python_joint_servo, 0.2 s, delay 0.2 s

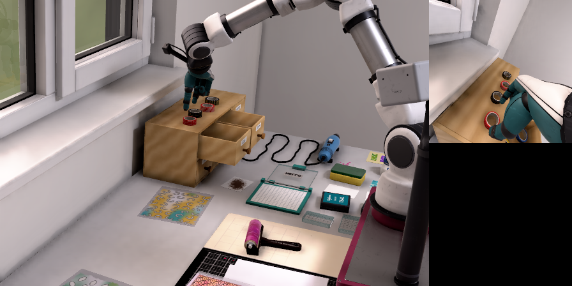R joints 34 36 40 96 -69 66 128, 897 -282 229, 17 0 -99, 1 -100 0, 33, tips 15 14 125, 15 80 126, 6 43 74, -10 40 66. Camera 240 1503 831, 29 -89 -35, -94 -33 7
arm.servo_j([0.598, 0.637, 0.694, 1.667, -1.210, 1.153, 2.238])
arm.gripper.move(0.033)
arm.move_thumb(0.015, 0.014, 0.125)
arm.move_index(0.015, 0.080, 0.126)
arm.move_middle(0.006, 0.043, 0.074)
arm.move_ring(-0.010, 0.040, 0.066)

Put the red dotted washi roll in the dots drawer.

arm.servo_j([0.576, 0.662, 0.682, 1.633, -1.206, 1.175, 2.254])
arm.gripper.move(0.032)
arm.move_thumb(0.014, 0.015, 0.125)
arm.move_ring(-0.011, 0.040, 0.066)
